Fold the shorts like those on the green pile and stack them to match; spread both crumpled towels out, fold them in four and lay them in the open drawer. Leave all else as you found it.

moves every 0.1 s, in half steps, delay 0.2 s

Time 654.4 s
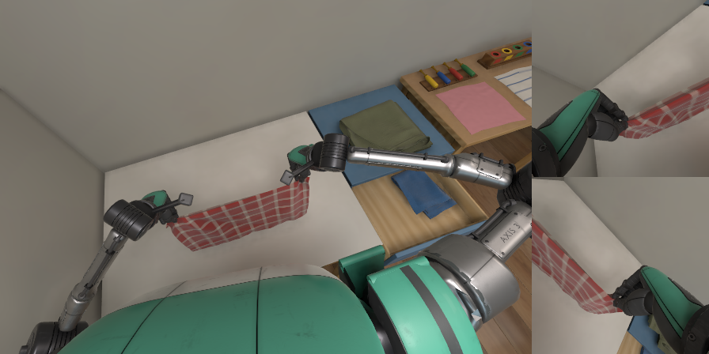C559 R511655344504600492449508586000t514541625i522552626m503550626r487547622l473549609e603597299 L425655315503600492538491408000t517458623i522447626m503452625r488453622l472451609e381646241

R500526500 L498526499
R496524514 L492524512
R491522528 L488524526
R489522536 L485522533
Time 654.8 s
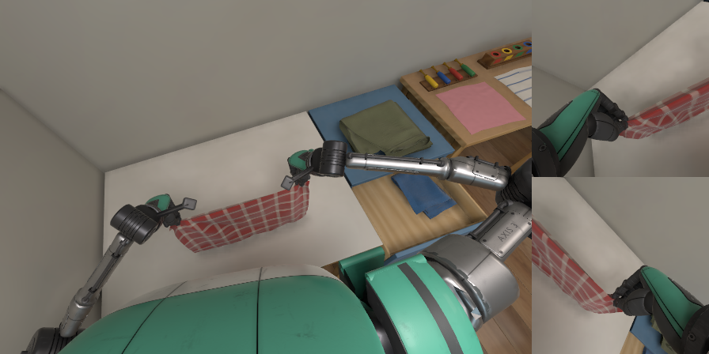C559 R511660344504600492449509586000t514541625i522552626m503550626r487547622l473549609e602598299 L425660315503600492538491408000t517458623i522447626m503452625r488453622l472451609e381647239

R488522537 L486522536
R487522542e474490528 L485522541
R488522544e470490531 L483522544
R486520546e471492529 L480520545
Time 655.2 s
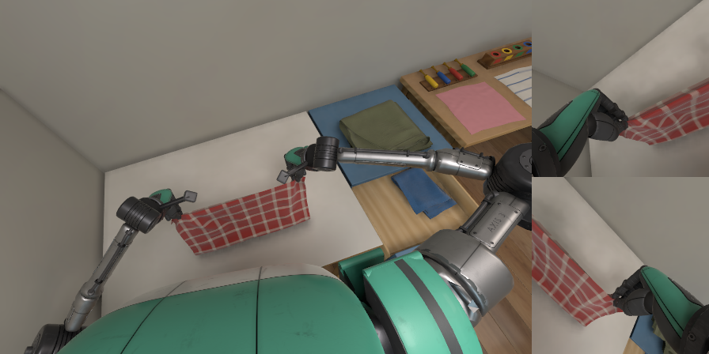C559 R509665351504600492449509586000t514541625i522552626m503550626r487547622l473549609e599597304 L422665322503600491538491408000t517458623i522447626m503452625r488453622l472451609e382648240

R485522545e469498530 L483522544
R486526543e474500526 L483524541
R488526540503500499500e472502525 L483526537
R489526536e477502521 L485526533
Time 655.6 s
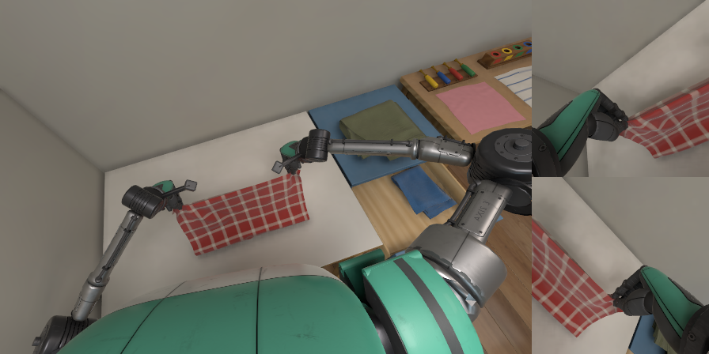C559 R505670361504600492449509586000t514541625i522552626m503550626r487547622l473549609e592596311 L419670332503600491538491408000t517458623i522447626m503452625r488453622l472451609e384648244

R490528534e474504521 L487526534504498501500
R489528536502500501500 L487526534
R489528536503500502500 L485528533503500502500
R489534538 L483534537503500502500
